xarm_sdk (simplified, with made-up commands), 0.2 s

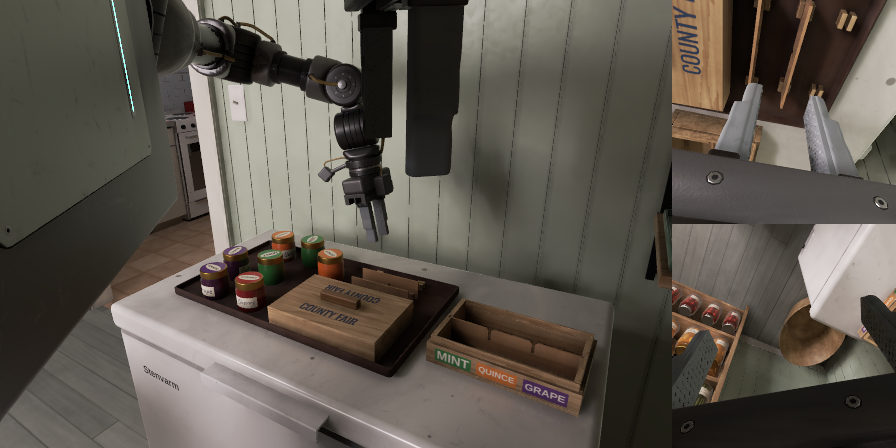R 316 -16 418, 0 0 -100, 0 100 0, 110. L 414 523 139, 16 -13 -98, 65 76 0, 34. Camera 250 -279 459, 9 93 -34, 99 -11 -4
right.set_servo_cartesian([316.4, -16.1, 418.1, 180.0, 0.0, 179.9])
right.set_gripper_position(850)
left.set_servo_cartesian([413.7, 522.5, 139.5, 179.9, 12.0, 139.1])
left.set_gripper_position(260)

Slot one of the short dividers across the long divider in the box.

right.set_servo_cartesian([316.5, -16.5, 418.0, 180.0, 0.0, 179.8])
left.set_servo_cartesian([393.9, 551.7, 134.2, 179.9, 11.9, 139.1])
